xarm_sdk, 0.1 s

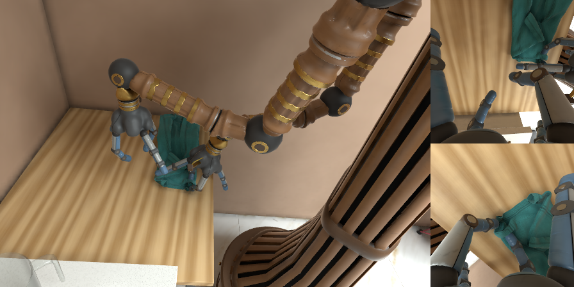R 433 228 17, 24 25 -94, 73 -68 0, 27, tips 0 -24 177, 141 0 162, 1 23 175, -142 0 160. L 564 374 183, -5 -3 -100, -9 -100 4, 48, tips 0 34 179, 146 0 157, 0 -34 179, -146 0 157. Camera -21 806 827, 42 -65 -63, -78 -62 12
right.set_servo_cartesian([432.8, 228.4, 17.0, 179.9, -20.2, 47.2])
right.set_gripper_position(116)
right.move_thumb(0.0, -23.7, 176.6)
right.move_index(140.9, -0.1, 162.1)
right.move_middle(0.7, 22.6, 175.0)
right.move_ring(-142.5, 0.1, 160.2)
left.set_servo_cartesian([563.7, 373.7, 183.4, 177.8, 2.9, -5.2])
left.set_gripper_position(208)
left.move_thumb(0.0, 33.9, 178.6)
left.move_index(145.8, -0.1, 157.4)
left.move_middle(0.2, -33.5, 178.9)
left.move_ring(-145.9, -0.1, 157.5)

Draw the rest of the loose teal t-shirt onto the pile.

right.set_servo_cartesian([432.8, 228.2, 14.1, 179.9, -20.1, 47.1])
right.set_gripper_position(32)
right.move_thumb(0.0, -14.8, 172.4)
right.move_index(133.8, -0.1, 167.1)
right.move_middle(-0.3, 11.3, 170.2)
right.move_ring(-134.5, 0.1, 166.4)
left.set_servo_cartesian([564.0, 373.8, 183.4, 177.8, 3.0, -5.2])
left.set_gripper_position(210)
left.move_thumb(0.0, 34.4, 178.6)
left.move_index(145.5, -0.1, 156.9)
left.move_middle(0.2, -33.4, 178.9)
left.move_ring(-146.2, -0.1, 158.0)
